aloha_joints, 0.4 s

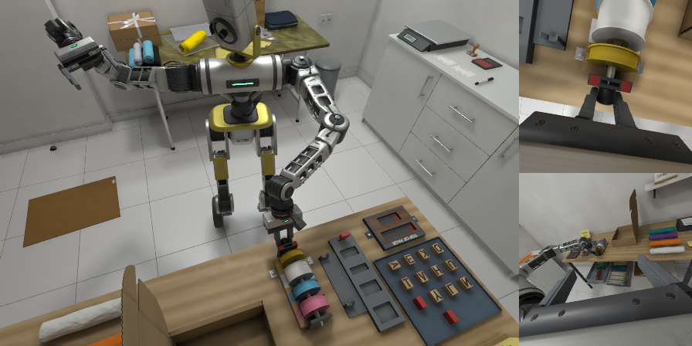R joints 117 127 -58 110 -35 87 -21, 200 -430 428, 77 56 -29, 55 -82 -13, 110. L joints 82 13 -91 64 -113 76 65, 602 74 47, 31 6 -95, 20 -98 0, 29. Torso joints 364. Base. Camera 1001 -72 854, -65 10 -75, 14 99 1
[1.426, 0.229, -1.581, 1.112, -1.974, 1.327, 1.139, 0.26, 2.050, 2.224, -1.016, 1.927, -0.610, 1.526, -0.364, 1.00, 0.364, 0.000, 0.000, 0.000]

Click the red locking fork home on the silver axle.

[1.437, 0.230, -1.579, 1.116, -1.973, 1.336, 1.136, 0.38, 2.050, 2.224, -1.016, 1.927, -0.609, 1.526, -0.364, 1.00, 0.365, 0.000, 0.000, 0.000]
